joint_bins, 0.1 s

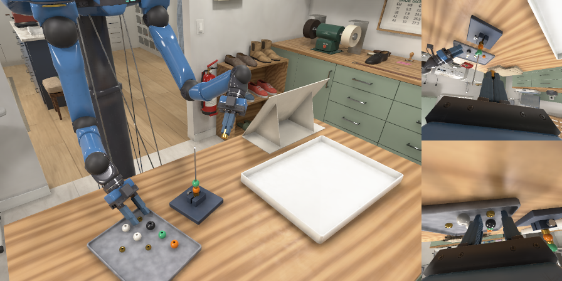R joints 21 0 99 25 -64 -37, 564 -309 24, 66 15 -73, -22 98 0, 42. L joints -4 33 90 43 -96 -50, 653 26 242, 27 -69 -67, 93 36 0, 5. Torso joints 733. Base. Camera 1186 -654 730, -57 64 -52, 75 67 0

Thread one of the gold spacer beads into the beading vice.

128 128 128 128 128 128 30 128 128 128 128 128 128 0 128 128 128 128
